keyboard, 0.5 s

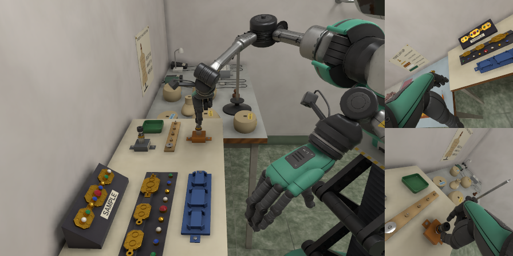R 1 483 979, 0 100 0, -14 0 99, 17, tips 16 25 125, 15 69 126, 6 44 71, -10 41 62, -22 40 57. L 143 395 417, 0 100 0, 97 0 24, 96, tips 15 12 123, 21 -106 124, 4 -106 125, -12 -107 122, -28 -104 102. Base. Camera 1388, -2 47 88, 100 5 0

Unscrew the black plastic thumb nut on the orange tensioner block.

R> s1 e56 middle 0 0 1 ring 0 0 2 little 0 0 2
